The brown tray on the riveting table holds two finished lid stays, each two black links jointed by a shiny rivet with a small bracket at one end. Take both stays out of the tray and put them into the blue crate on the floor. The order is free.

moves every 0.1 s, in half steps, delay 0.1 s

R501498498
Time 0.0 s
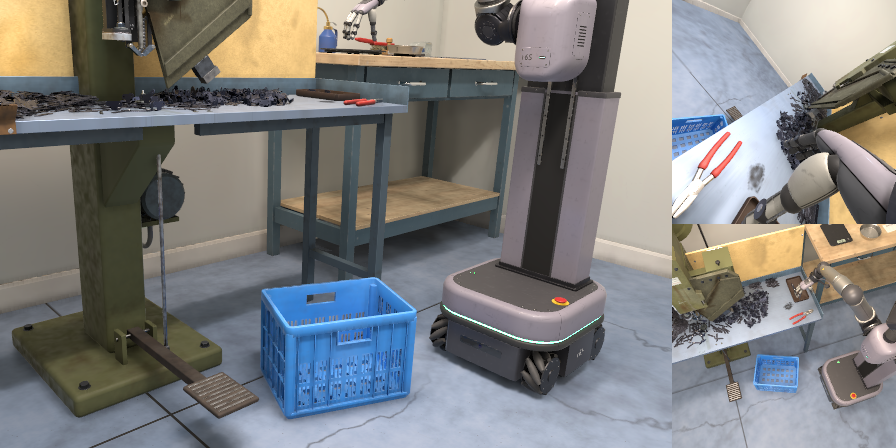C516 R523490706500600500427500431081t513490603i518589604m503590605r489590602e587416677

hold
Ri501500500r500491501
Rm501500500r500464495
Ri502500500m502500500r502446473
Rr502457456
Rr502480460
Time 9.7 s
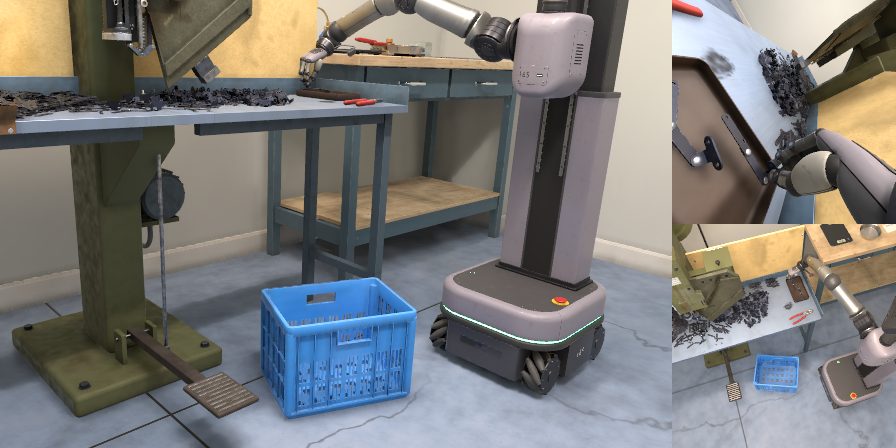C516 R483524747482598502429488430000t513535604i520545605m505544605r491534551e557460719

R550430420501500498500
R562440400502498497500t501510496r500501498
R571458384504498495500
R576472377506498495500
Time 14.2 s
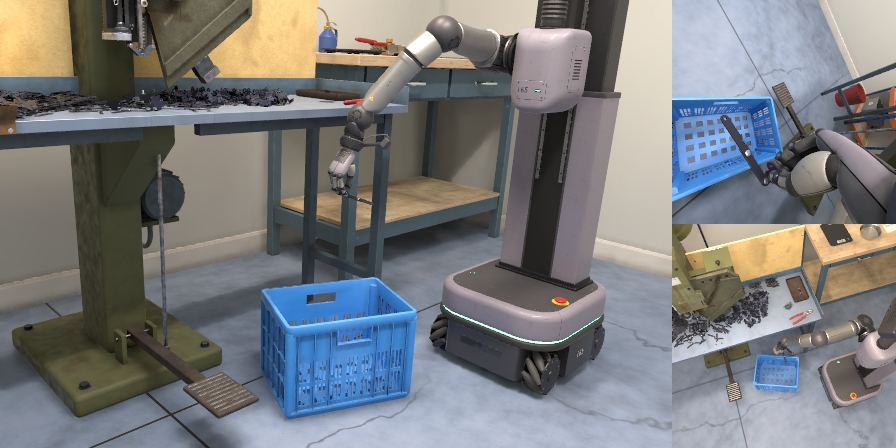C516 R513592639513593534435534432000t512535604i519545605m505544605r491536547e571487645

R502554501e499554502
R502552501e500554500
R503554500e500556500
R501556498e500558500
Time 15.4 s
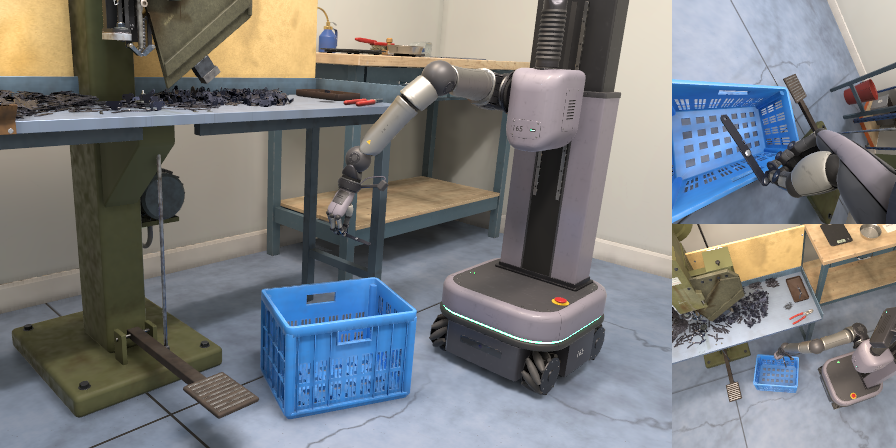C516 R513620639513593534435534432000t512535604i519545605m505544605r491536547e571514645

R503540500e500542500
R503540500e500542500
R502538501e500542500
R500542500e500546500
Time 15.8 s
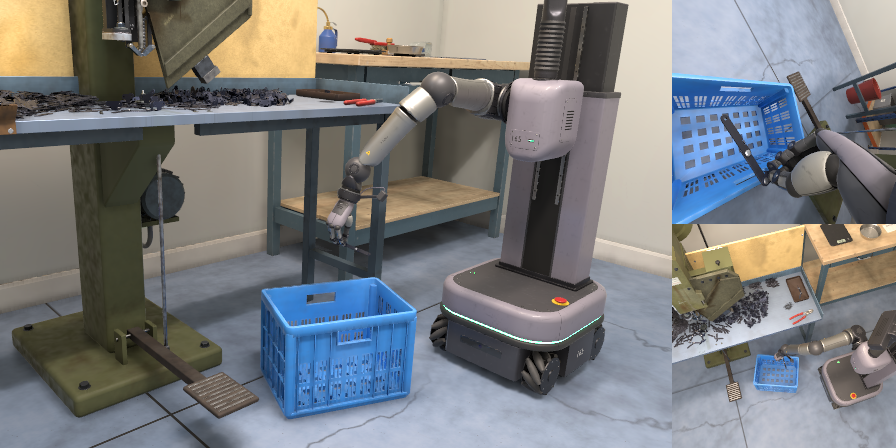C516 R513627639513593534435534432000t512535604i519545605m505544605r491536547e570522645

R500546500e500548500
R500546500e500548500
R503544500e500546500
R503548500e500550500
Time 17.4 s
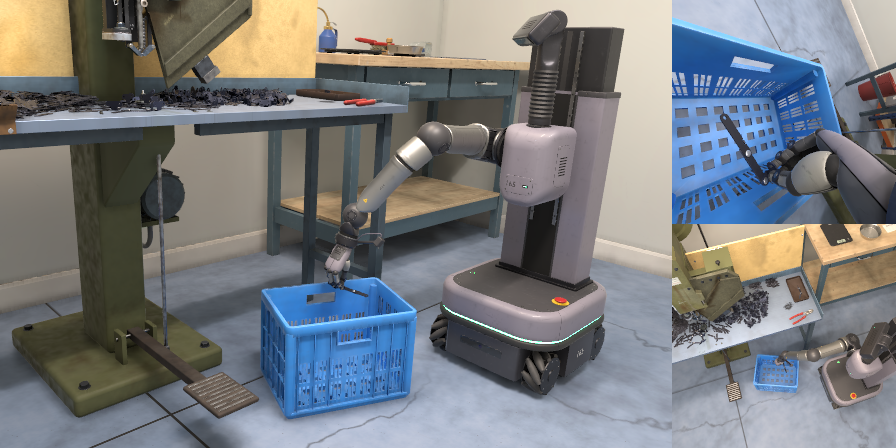C516 R513659639513593534435534432000t512535604i520544605m505544606r491536547e570554645

R500542500e500544500
R500540500e500542500
R502536501e500538500
R502536501e500538500
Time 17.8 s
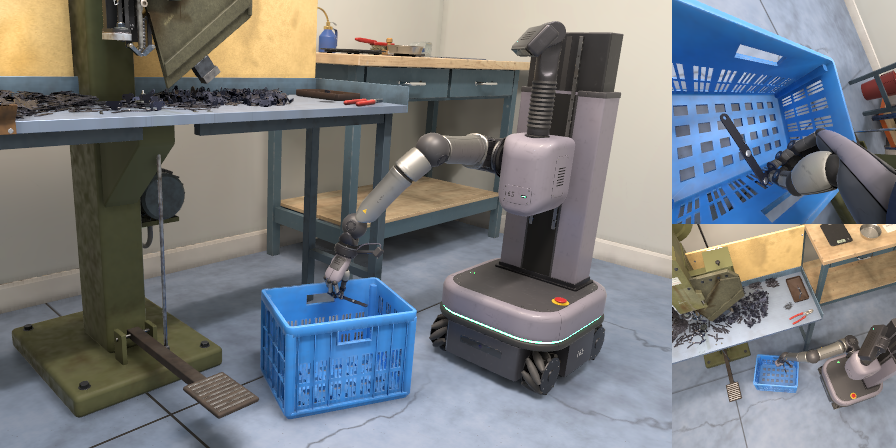C516 R513666639513593534435534432000t512535604i520544605m505544606r491536547e570561645

R500536500e500540500
R500540500m500495497e500544500
R500542500e503544500
R500540500e503544500
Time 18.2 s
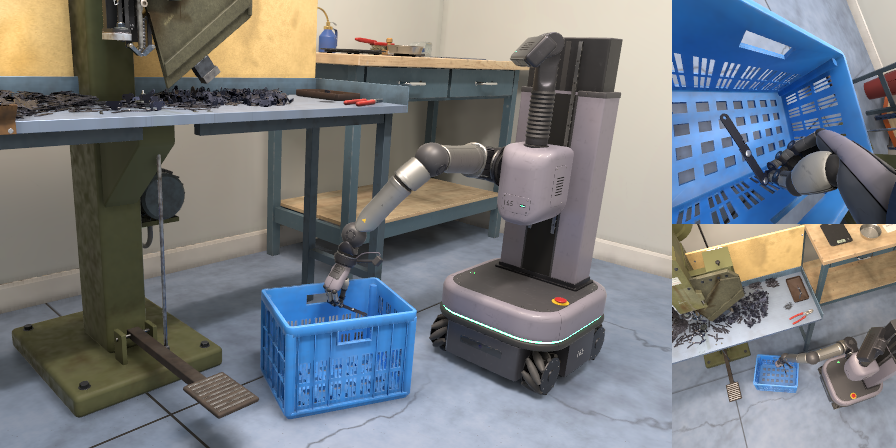C516 R513671639513593534435534432000t512535604i520544605m505544606r491536547e571567645

R503534500e503538500
R503526500e503530500
R501518498
hold
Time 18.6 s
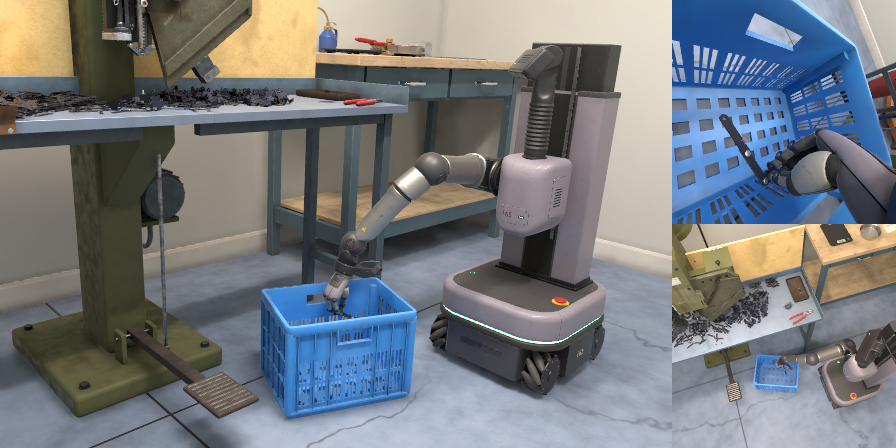C516 R513678639513593534435534432000t512535604i520544605m505544605r491536547e571574645

hold
hold
hold
R502508501
R503520500
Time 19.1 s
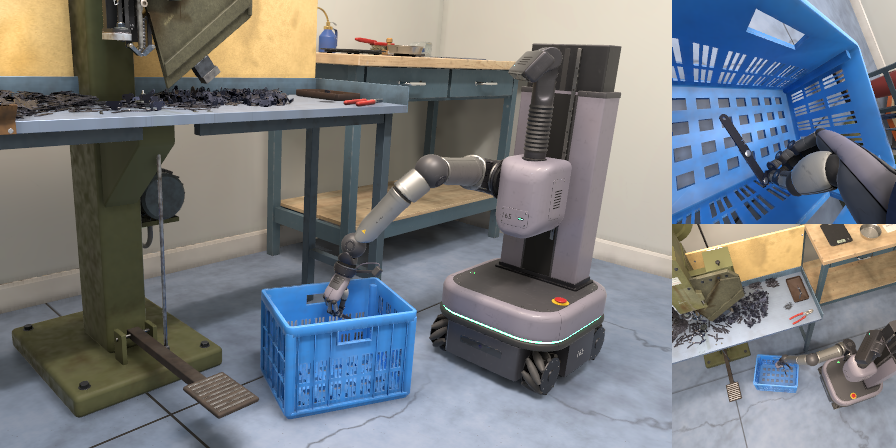C516 R513679639513593534435534432000t512535604i520544605m505544605r491536547e571575644

R503540500
R502558497
R502578497
R505594496
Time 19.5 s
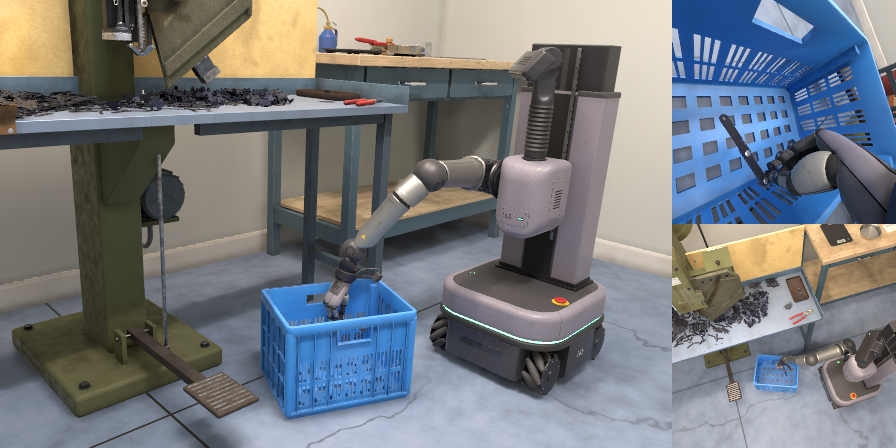C516 R514684639513593534435534432000t512535604i520544605m505544605r491536547e570580645

R504600498
R504600498
R501590498
R500582500
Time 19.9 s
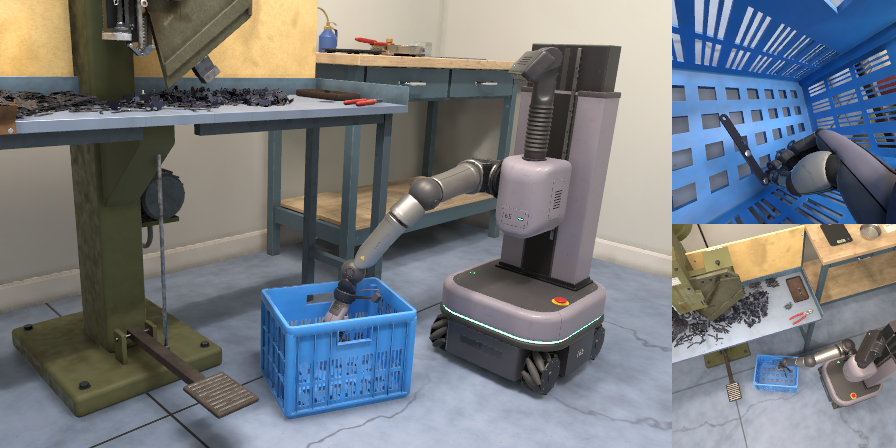C516 R514700638513593534435534432000t512535604i520544605m505544605r491536547e568594646

R500570500
R500560500
R501548498
R500540500
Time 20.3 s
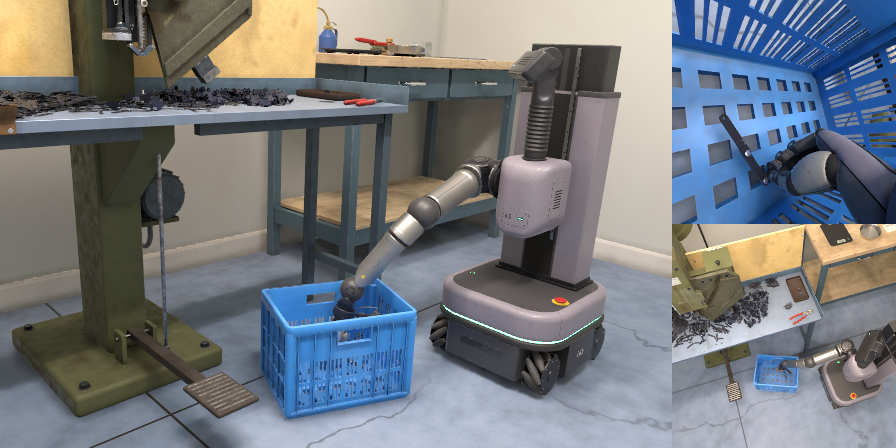C516 R514713638513593534435534432000t512535604i520544605m505544605r491536547e569608650

R500528500
R500520500
hold
Rt502511496i499495498
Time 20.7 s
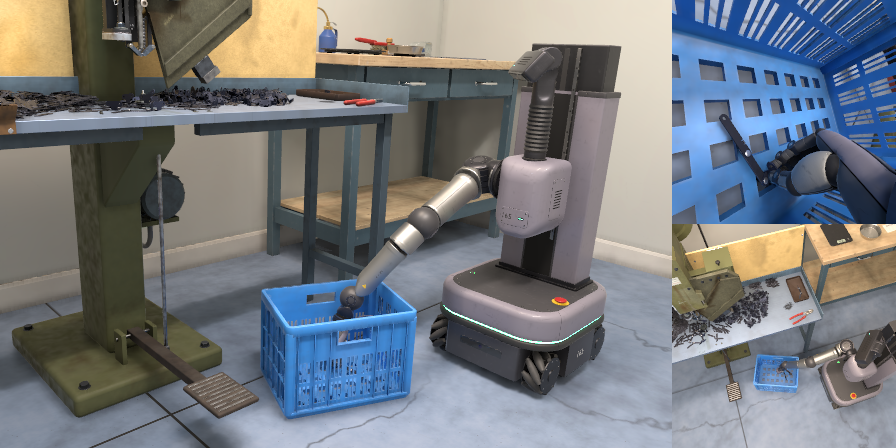C516 R514719638513593534435534432000t512535604i520544605m505544605r491536547e570615653

hold
hold
hold
hold
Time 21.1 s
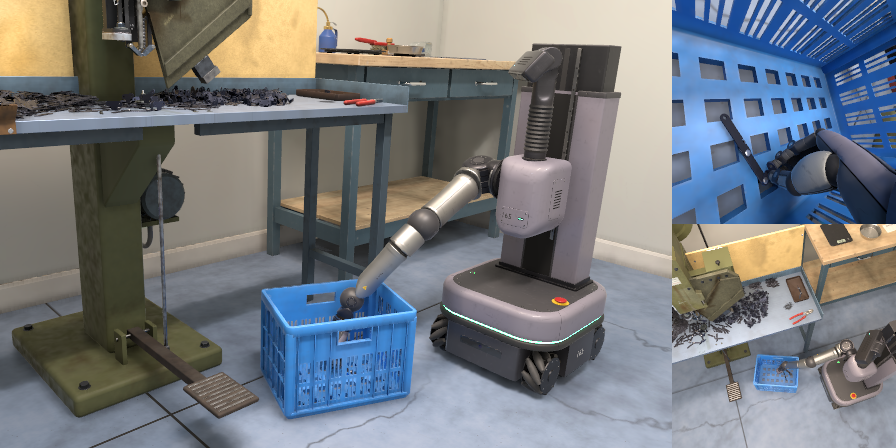C516 R514719638513593534435534432000t513535604i520545605m505544605r491536547e570616653

hold
R497496500
hold
hold
R500498500
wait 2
Rt501505498i499498499m500497499
Rt500501500i500499500m500499500
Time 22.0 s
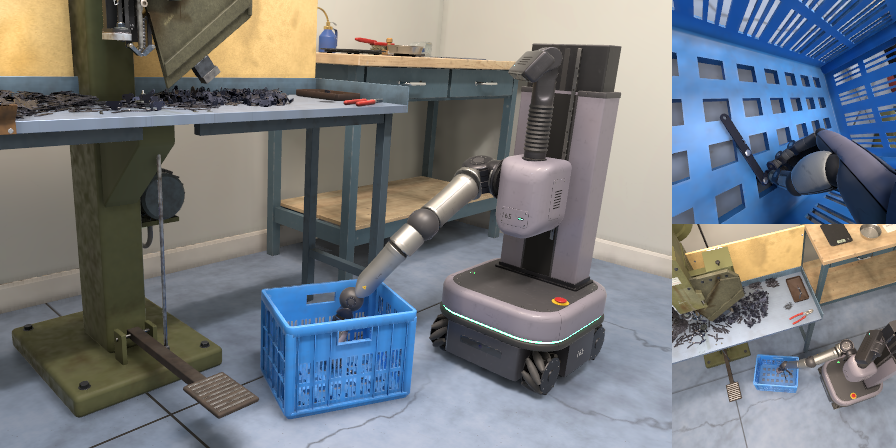C516 R514719638513593534435534432000t513535604i520545605m505544605r491536547e570616653

Rt500498500i500501500m500502500
Rt500497500i500503500m500503500
Rt500497500i500504500m500504500
Rt500492500i500508500m500508500r500499502
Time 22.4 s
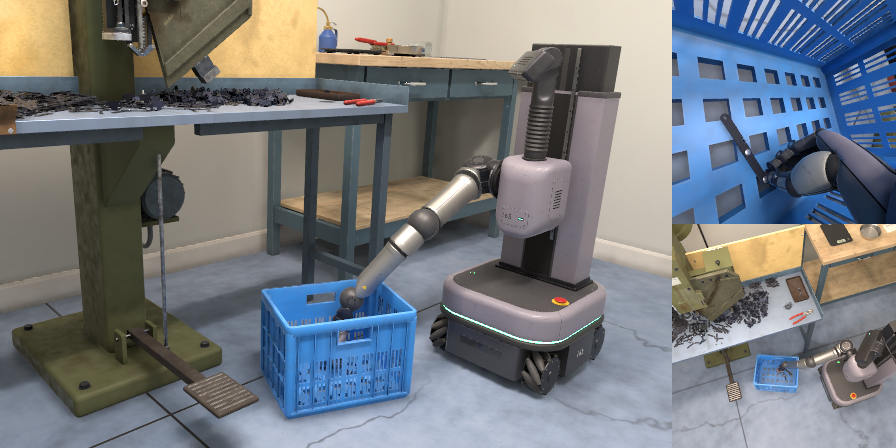C516 R514719638513593534435534432001t513532605i520546605m505546605r491536547e570616653

Ri500506500r500499504
Rr500499504
Rm500502500r500499505
Rr500499504
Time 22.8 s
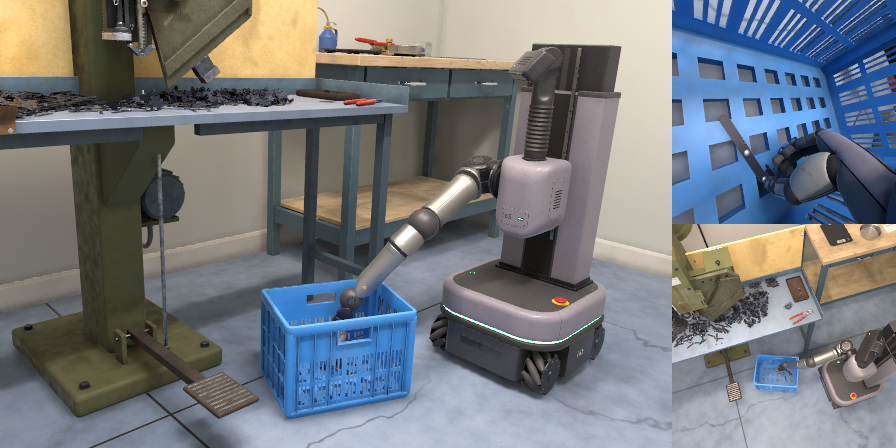C516 R514719638513593534435534432015t513525605i520553605m505553605r491535550e570616653

R500494500r500499504
R500486500
R500470500
R500454500e488444479
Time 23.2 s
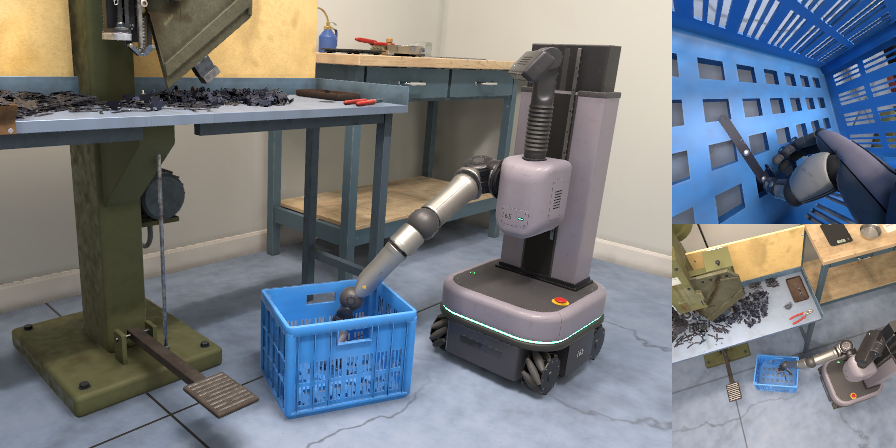C516 R514719638513593534435534432017t513525605i520554605m505554605r491534555e570615653

R500436500e490424473
R502420501e487410473
R502406501e494398474
R502396501e499392477
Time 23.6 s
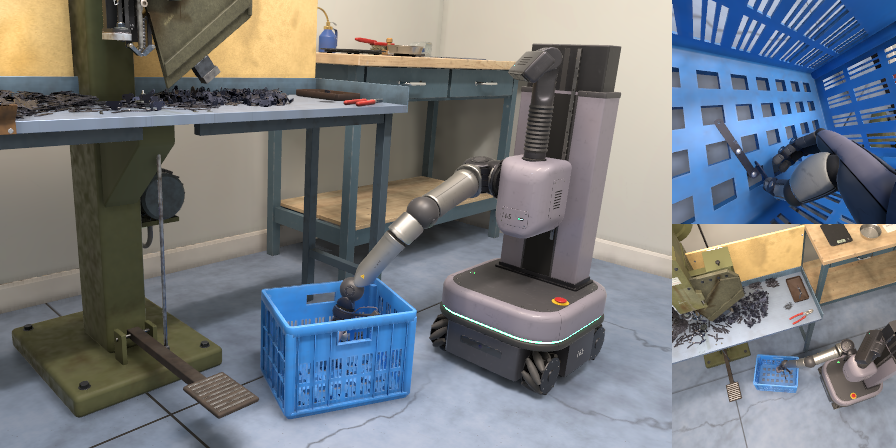C516 R514710638513593534435534432017t513524605i520554605m505554605r491534555e568604649

R502398501e504402481
R503408500
R502426501
R500446500
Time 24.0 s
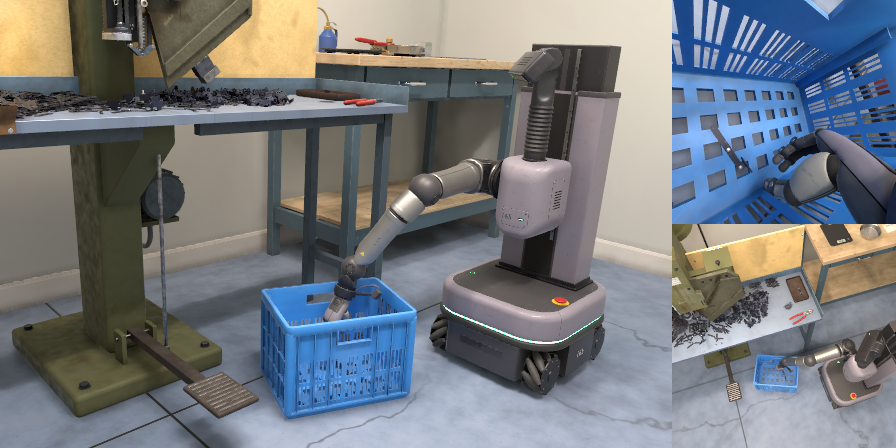C516 R514694638513593534435534432017t513524605i520554605m505554605r491534555e568587646

R500466500
hold
hold
hold
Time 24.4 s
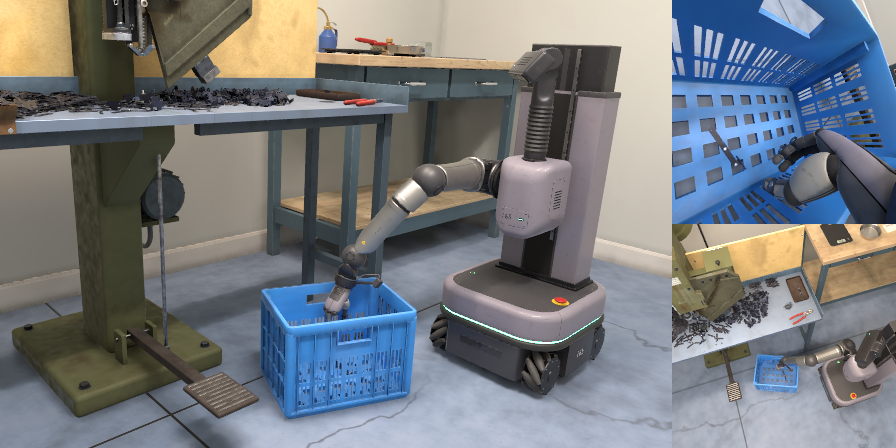C516 R514687638513593534435534432017t513524605i520554605m505554605r491534555e570582645

hold
R500496500
R500490500e499490502
R500482500e499482502
R500470500e499472502
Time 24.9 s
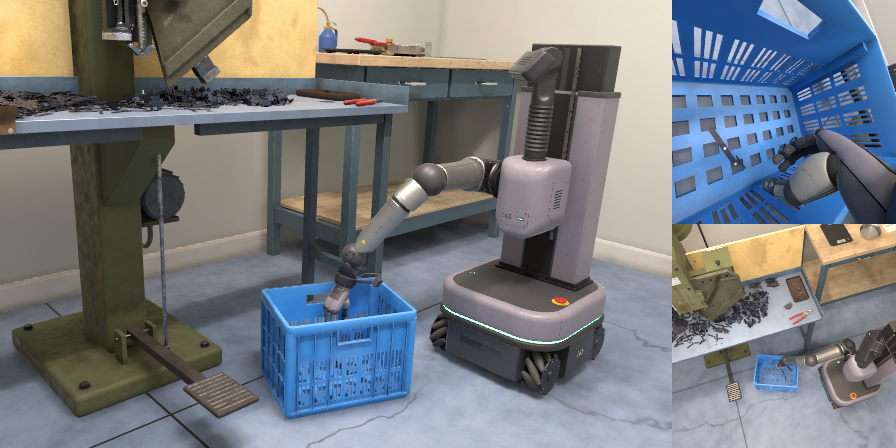C516 R514686638513593534435534432017t513524605i520554605m505554605r491534555e570581645

R502462501e500464500
R502450501e501452498
R502440501e501444498
R500432500e501436498
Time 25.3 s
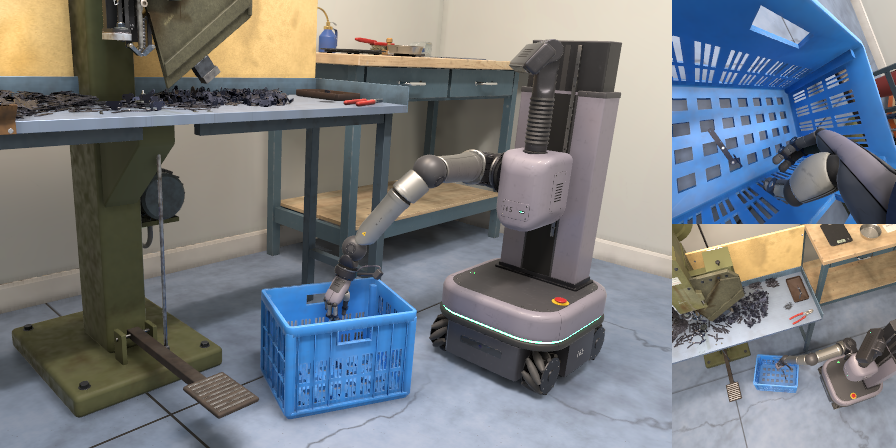C516 R514680638513593534435534432017t513524605i520554605m505554605r491534555e570576645

R500432500e501436498
R500434500e500438500
R501440498e500442500
R501442498e500444500
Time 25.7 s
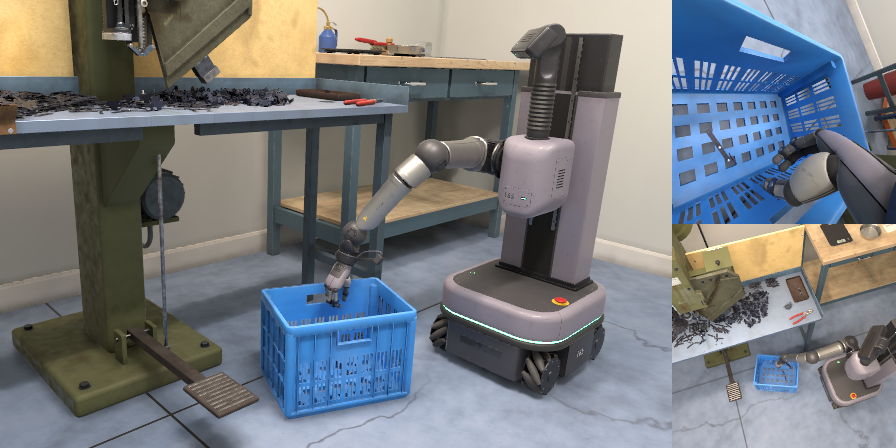C516 R514669639513593534435534432017t513524605i520554605m505554605r491534555e570565645

R500444500e500446500
R500444500e500446500
R500442500e500444500
R500440500e500442500
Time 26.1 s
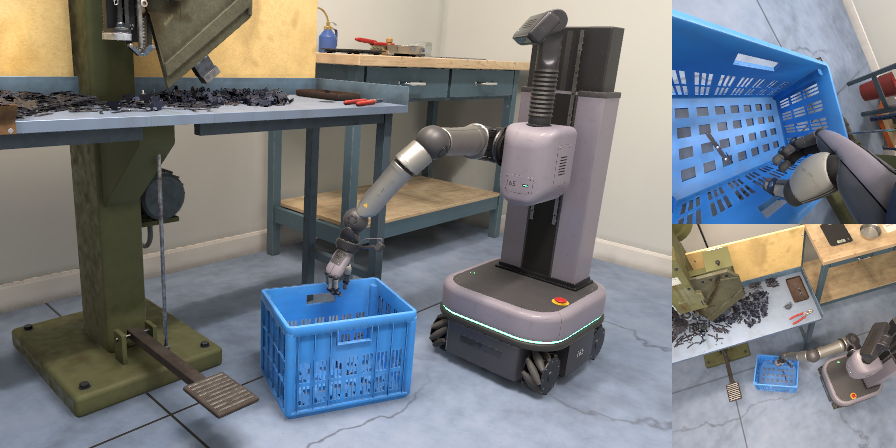C516 R514661638513593534435534432017t513524605i520554605m505554605r491534555e570556645

R500438500e500440500
R502438501e500440500
R503442500e500442500
R503442500e500442500
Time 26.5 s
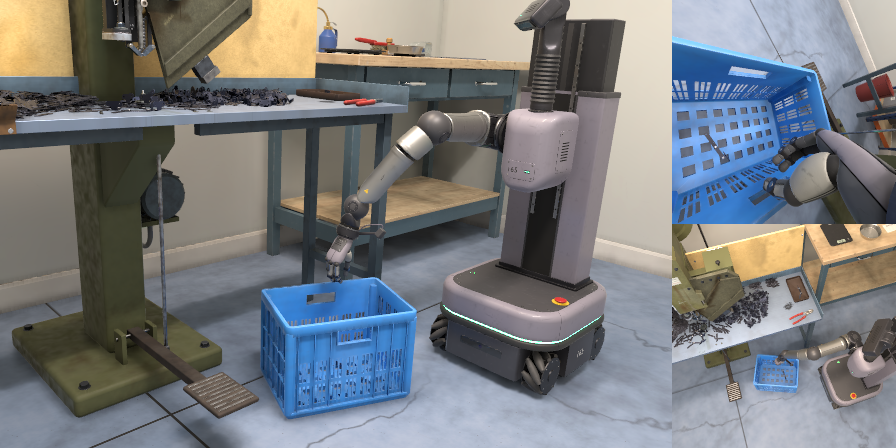C516 R514650638513593534435534432017t513524605i520554605m505554605r491534555e570546645

R500440500e500442500
R500438500e500442500
R500442500e500446500
R500446500e500448500
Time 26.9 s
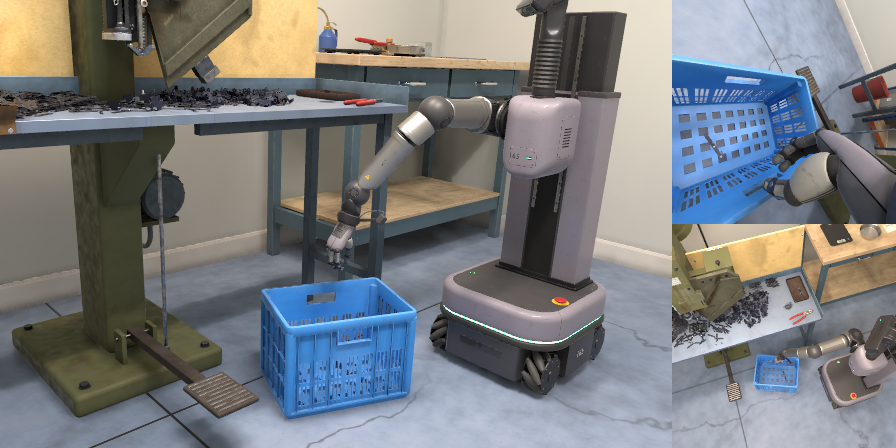C516 R514640638513593534435534432017t513524605i520554605m505554605r491534555e570537645

R502444501e500446500
R502446501e500448500
R503450500e500452500
R501454498e500456500
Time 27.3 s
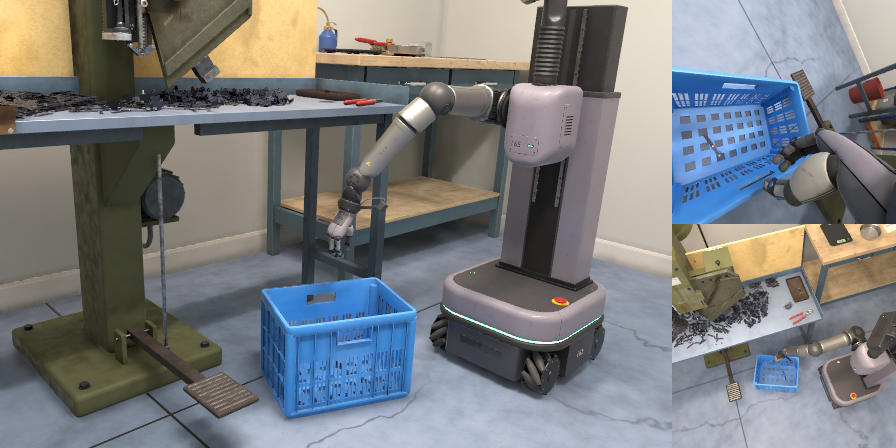C516 R514633639513593534435534432017t513524605i520554605m505554605r491534555e570528645

R500454500e500456500
R500452500e500454500
R502448501e500450500
R503448500e500450500
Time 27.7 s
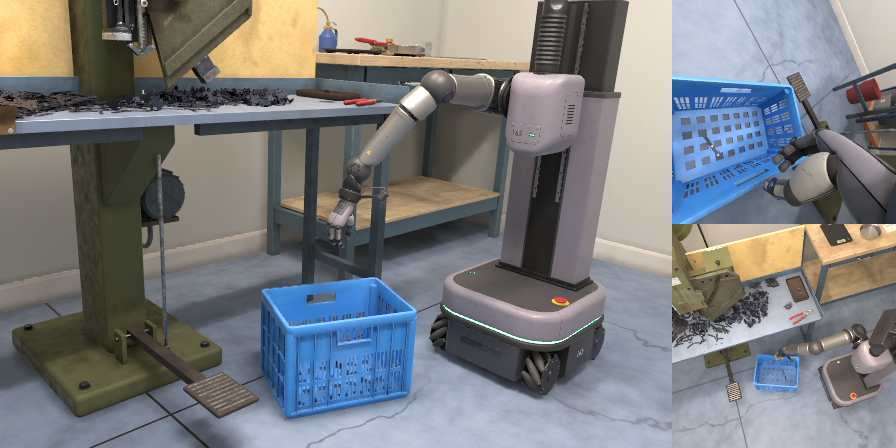C516 R514624638513593534435534432017t513524605i520554605m505554605r491534555e570521645

R501450498e500452500
R500454500e497458500
R500460500e496460502
R502468501e496468502
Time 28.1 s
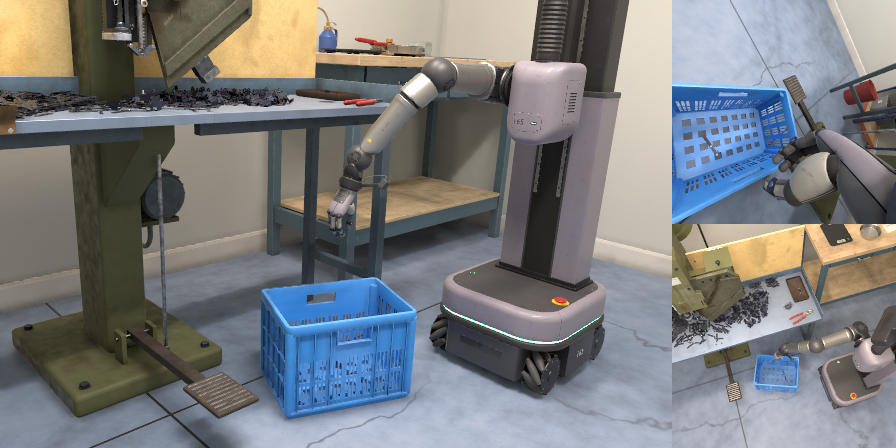C516 R514617638513593534435534432017t513524605i520554605m505554605r491534555e570513645

R503478500e496478502
Re501490498
hold
hold
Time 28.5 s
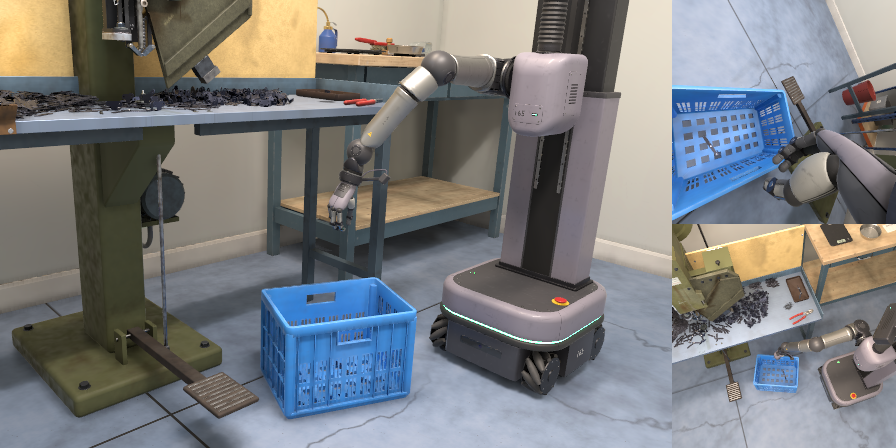C516 R514614638513593534435534432017t513524605i520554605m505554605r491534555e570508645

hold
R502484501
R502470504
R507446507e506450502
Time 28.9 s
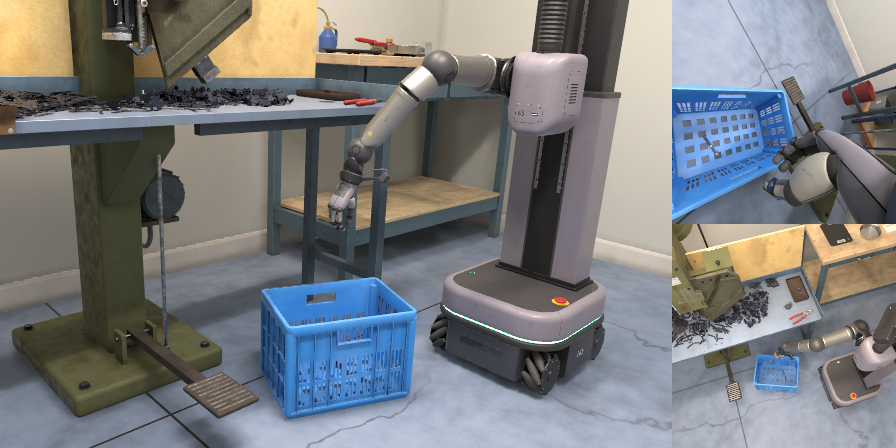C516 R514613638513593534435534432017t513524605i520554605m505554605r491534555e570508645

R511426513499502502500
R519402518498502503500
R524384525496504505500
R529372528495504506500
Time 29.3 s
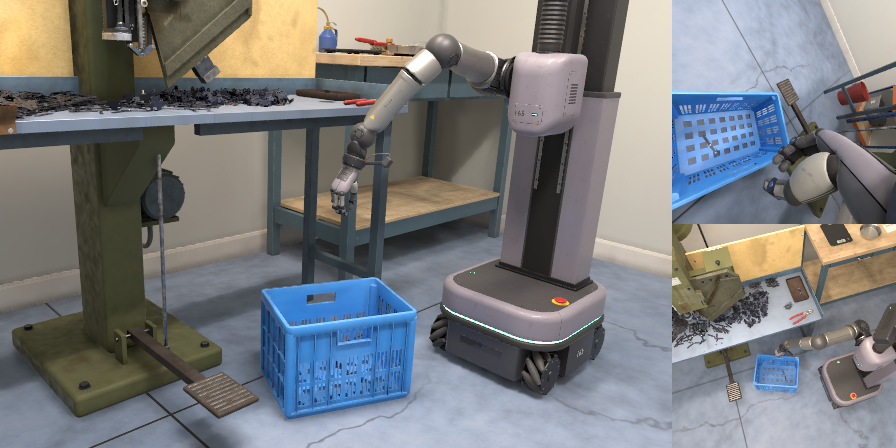C516 R515603640512593533434533433017t513524605i520554605m505554605r491534555e572498645

R531366532494506505500e550380523
R531364535494506505500e559386528
R531364535494506505500e568394529
R531364535493506507500e573400535
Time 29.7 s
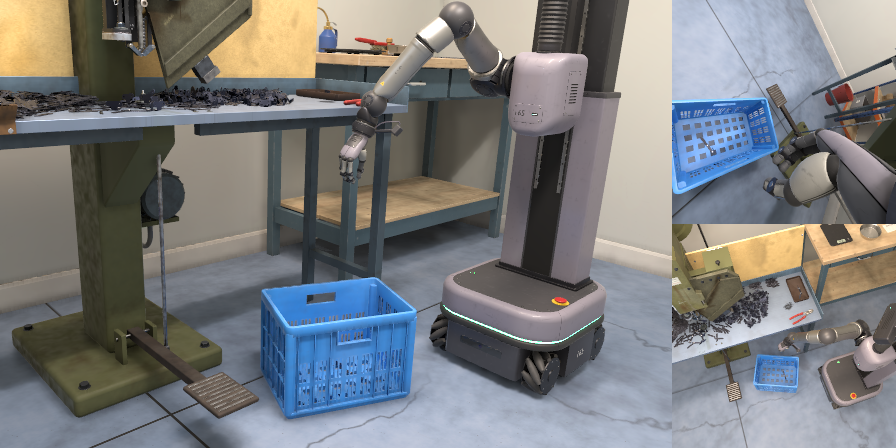C516 R520579646510595529431528434017t513524605i520554605m505554605r491534555e579478649

R531364535493508507500e577404543
R531364535491508509500e584414544
R533364536491508509500e588422549
R532364538491508509500e594434543
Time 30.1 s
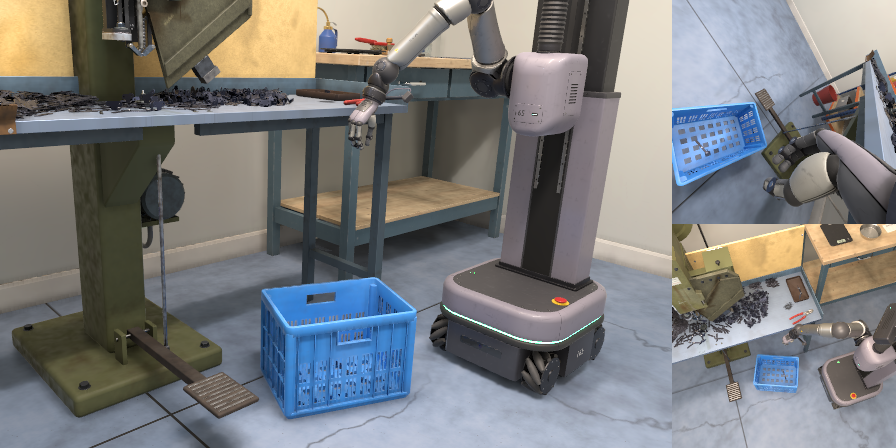C516 R525557651506597524427521435017t513524605i520554605m505554605r491534555e591462655

R528366543491508509500e594448538
R523370551491508509500e588462532
R516374561491508509500e577470533
R508382575490510507500
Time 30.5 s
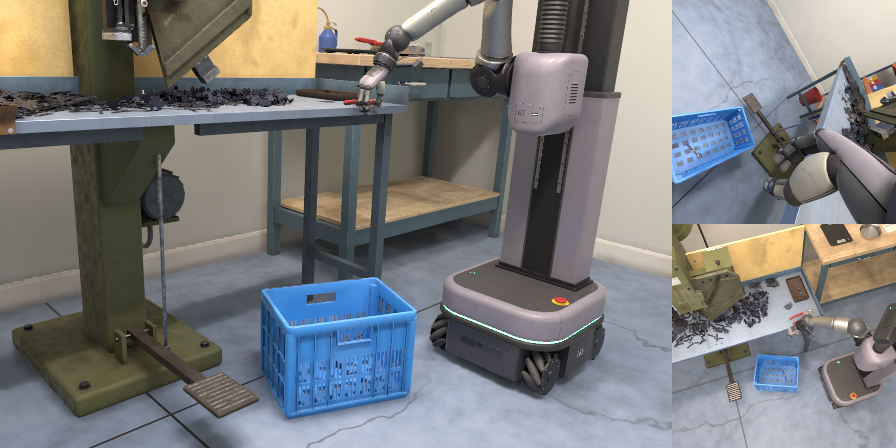C516 R529535658502598519423514438017t513524605i520554605m505554605r491534555e607452662

R498390588490510507500
R486406601491510509500
R477420611491508509500e497480549
R466438619491508509500e472486542
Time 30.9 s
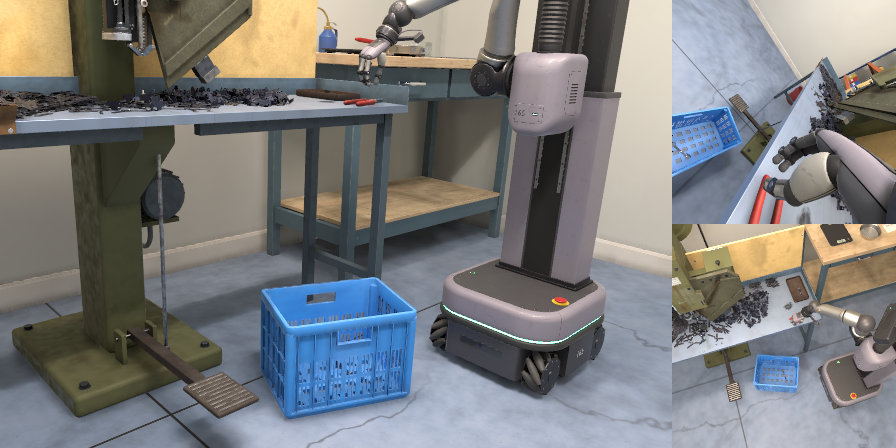C516 R529519670499599514420507441017t513524605i520554605m505554605r491534555e615448669

R460456624491508509500e450494528
R453472627491508509500e429504520
R448482627493508510500e414510520
R443490627493508510500e401518525
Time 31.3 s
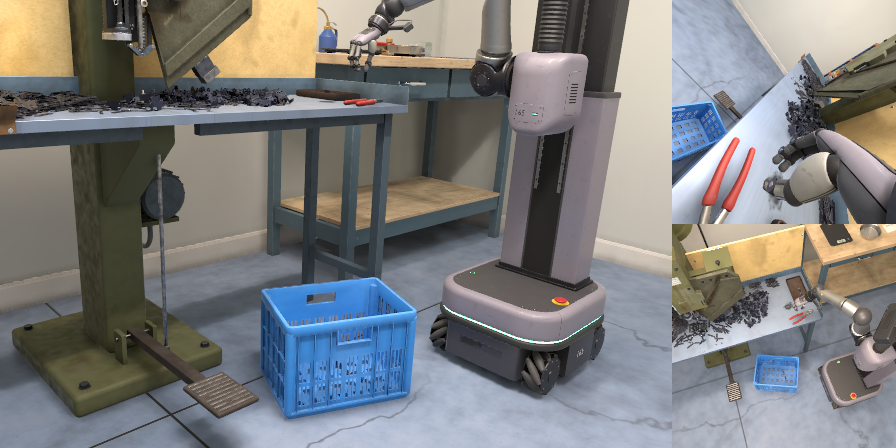C516 R521510693494600508417499445017t513524605i520554605m505554605r491534555e608446675

R442496628493506510500e395524530
R442498628494506508500e397528547
R442500628494506508500e400532561
R443504627495506506500e409534572
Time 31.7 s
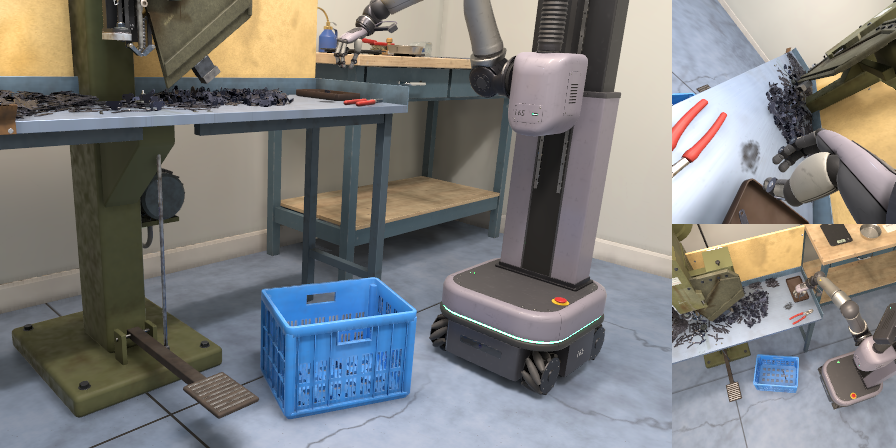C516 R511510714490599503415493448017t513524605i520554605m505554605r491534555e592449680

R447510622495506506500
R452518608
R459526591
R470536569
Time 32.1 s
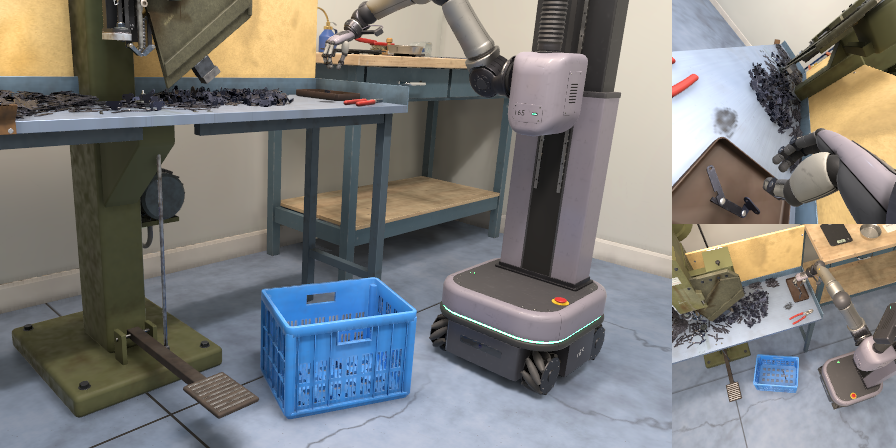C516 R502512734487599501414489451017t513524605i520554605m505554605r491534555e578455693

R479540546
R489536526
R495528511
hold
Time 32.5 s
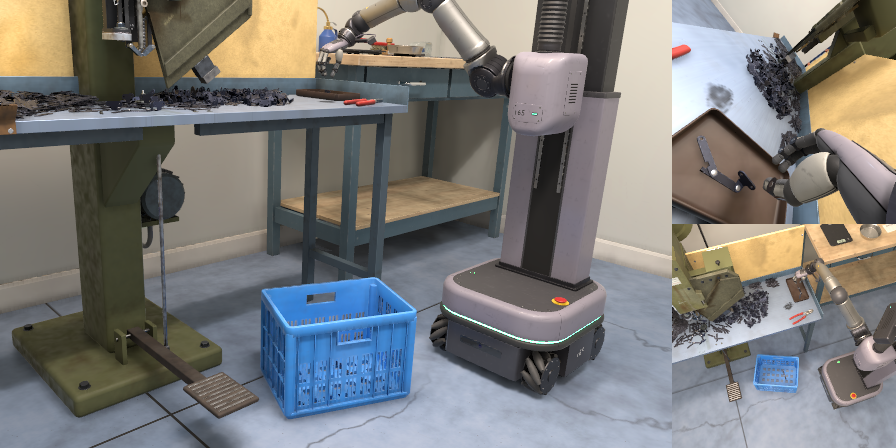C516 R499518742487599501414489451017t513524605i520554605m505554605r491534555e572460702

R501508498
R501502498
hold
hold
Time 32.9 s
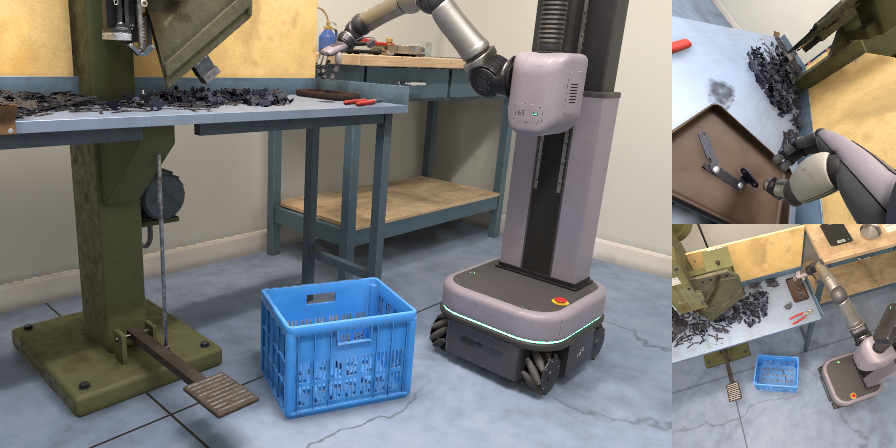C516 R498520742486599501414489451017t513524605i520554605m505554605r491534555e571460703

hold
hold
hold
R504498498
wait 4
R501508496499500502500
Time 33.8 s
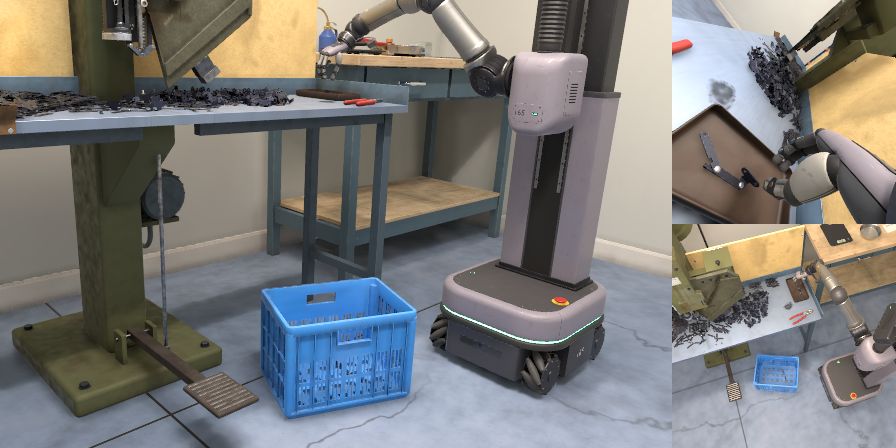C516 R499520742486599501414489451017t513524605i520554605m505554605r491534555e572460702

R502520494
R503536492497500500500
R502546494
R504546495
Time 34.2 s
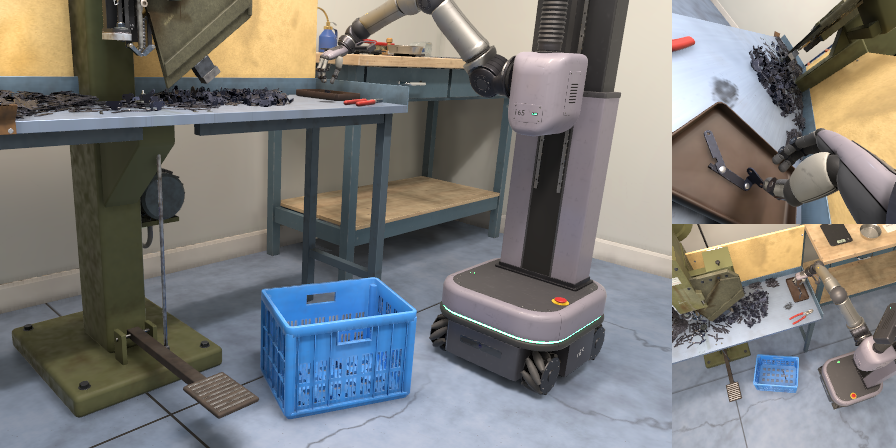C516 R499524741486599500414488451017t513524605i520554605m505554605r491534555e571460703

R502540497
R502528497
R501520498
hold
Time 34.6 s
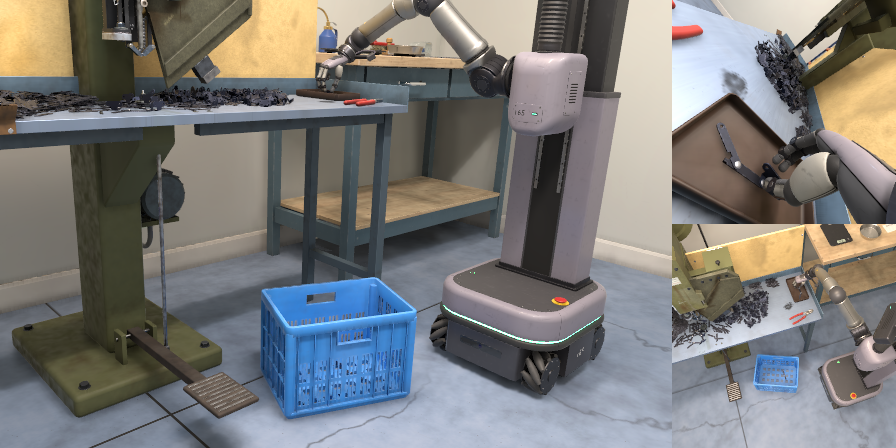C516 R499530741486599500414488451017t513524605i520554605m505554605r491534555e570462703

hold
hold
hold
Rt500505500i500497501m500495500
Rt500506500
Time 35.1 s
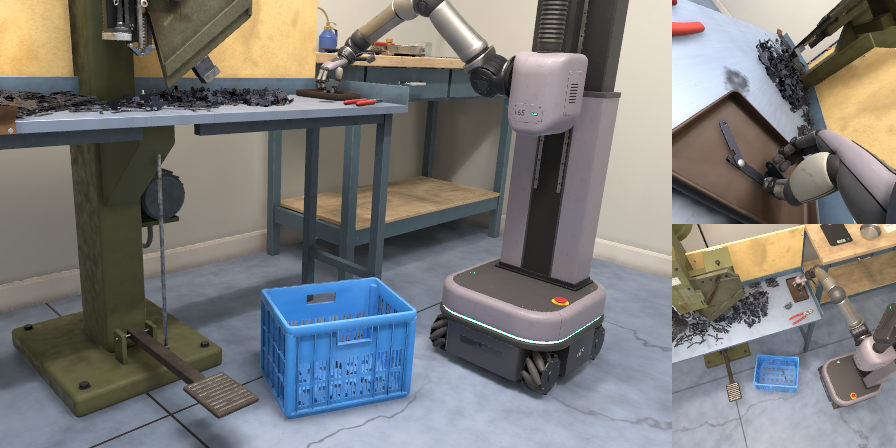C516 R499531741486599500414488451017t513525605i520554605m505554605r491534555e569462704

Rt500506500i500495500m500494500
Rt500505500i500493500m500494500
Rt500505500i500494500m500494500
Rt500505500i500494500m500494500
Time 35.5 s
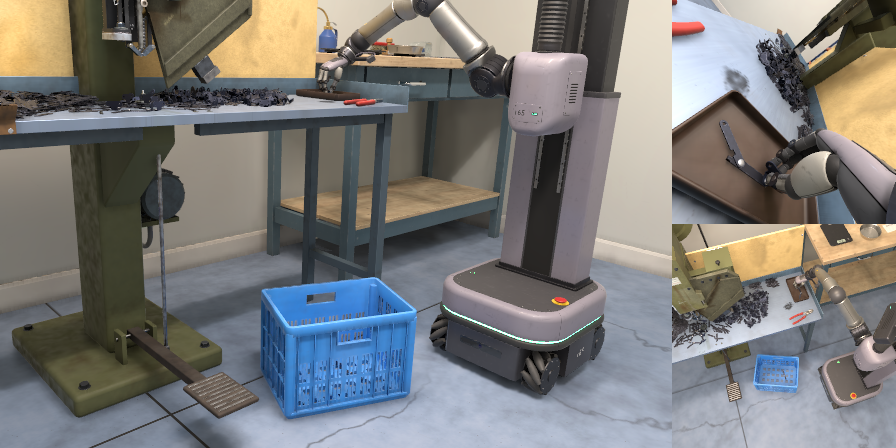C516 R499531741486599500414488451003t513531605i520548606m505546606r491534555e569462704

Rt500502499i500497499m500498499e506498509
Rt500506497i499496498m500497498r500500499e512492518
Rt501511496i499495498m499496497r500500497e520488527
Rt501512495i499495498m499495497e522486531
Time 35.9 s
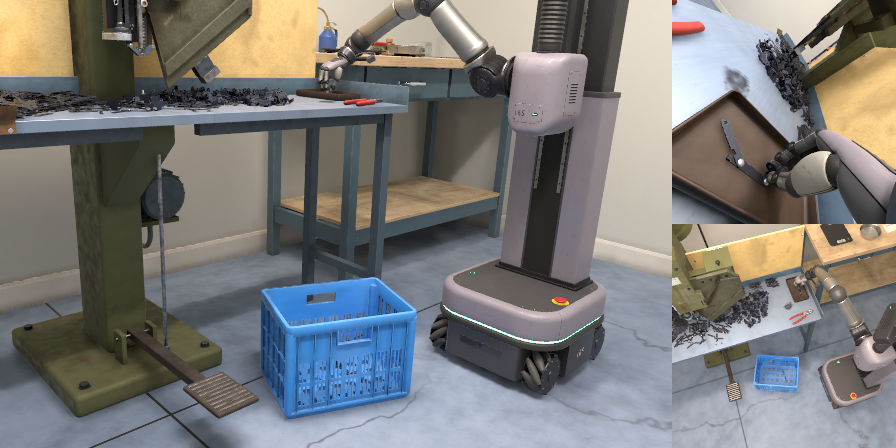C516 R499531741486599500414488451000t513533604i520544605m506544605r491534555e570462705

R501488498
R502476497t501511496r500500498e521488515
R503458492r500500498e520484500
R504442484r500500498e522480486
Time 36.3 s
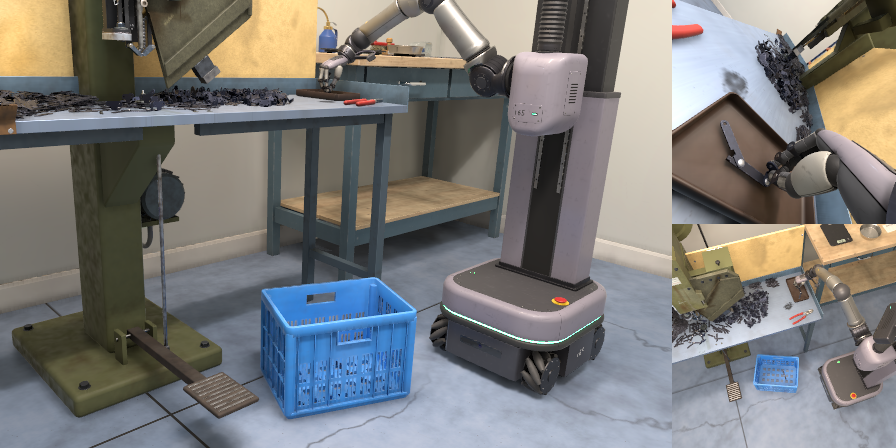C516 R499530741486599500414488451000t513534604i520544605m505544605r491534552e574460708

R510428465
R516422440r500500498
R523428410
R529442385500498500500
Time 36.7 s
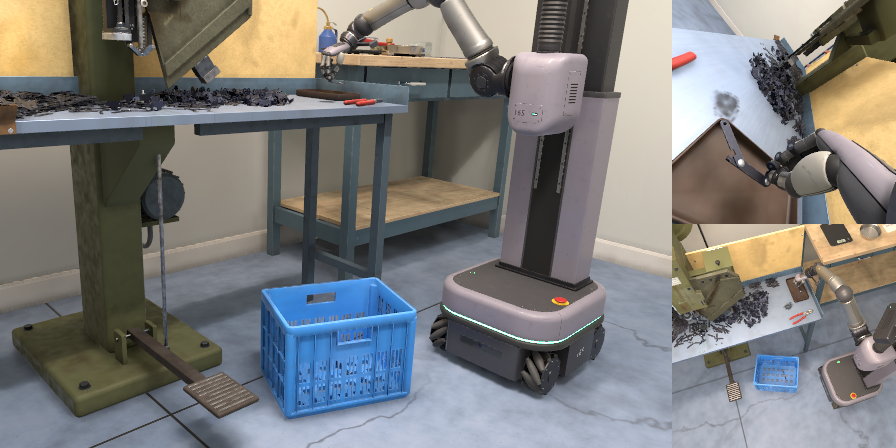C516 R501518735486599500414488451000t513534604i520544605m505544605r491534550e578455704

R533460369501496498500r500501498e555470407
R534472360502494497500e558478406
R536482358504492495500
R537486356504490495500
